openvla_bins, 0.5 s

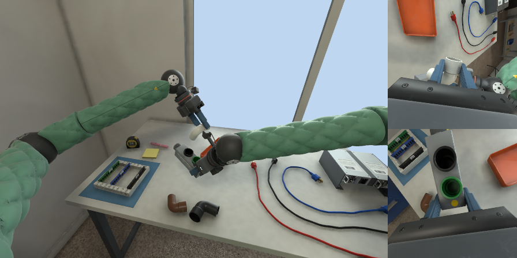R 17 153 642, -43 46 78, 72 -34 60, 50. L 38 -10 665, 56 80 22, 52 -13 -84, 36. Camera 573, 0 -87 -49

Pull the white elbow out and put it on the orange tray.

128 149 140 102 113 86 92 155 133 188 186 128 165 60
